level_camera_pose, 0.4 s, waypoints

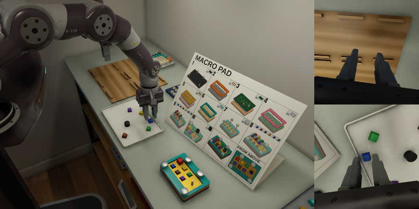R -34 643 731, -1 100 0, -93 -1 -36, 25. L -258 563 1086, 0 100 -1, -41 0 91, 36. Base. Camera 683, -1 63 78, 100 1 0
R491661433499600500407499464025 L436641521500600499459500591036 B500500500

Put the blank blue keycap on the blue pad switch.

R492662433499600499408499460025 L436641521500600499459501591036
